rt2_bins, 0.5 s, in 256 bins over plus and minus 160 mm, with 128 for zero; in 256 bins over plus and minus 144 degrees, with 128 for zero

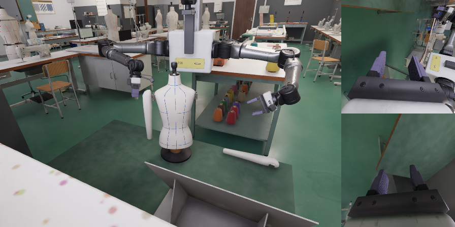R 443 -261 213, 28 -2 -96, 82 52 23, 53. L 452 410 206, -8 -85 -52, -30 -48 83, 56. Base. Camera 1426 279 647, -85 -27 -46, -29 96 -3

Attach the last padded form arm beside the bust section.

0 128 128 128 128 128 128 111 178 136 104 150 147 156 104 128 128 128
